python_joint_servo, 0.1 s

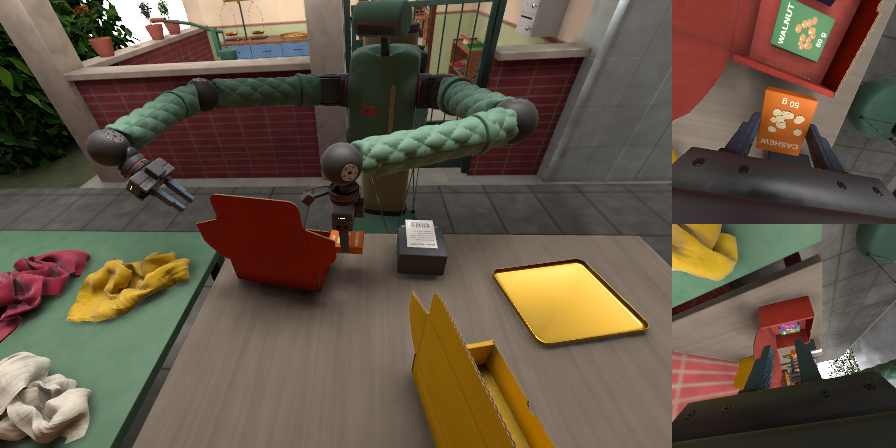R joints 105 49 -103 63 144 -83 -80, 939 -403 194, -2 71 -70, -100 -2 0, 30. L joints 99 22 -93 76 98 -92 -29, 910 26 117, 0 1 -100, -99 -13 0, 62. Torso joints 459. Base. Camera 1466 176 635, -74 -23 -63, -25 97 -6
right.servo_j([1.824, 0.854, -1.797, 1.098, 2.506, -1.456, -1.393])
right.gripper.move(0.030)
left.servo_j([1.727, 0.377, -1.631, 1.319, 1.705, -1.605, -0.504])
left.gripper.move(0.062)
torso.move(0.459)
base.move(0.000, 0.000, 0.000)

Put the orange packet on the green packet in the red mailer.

left.servo_j([1.722, 0.286, -1.626, 1.248, 1.702, -1.599, -0.536])
left.gripper.move(0.058)
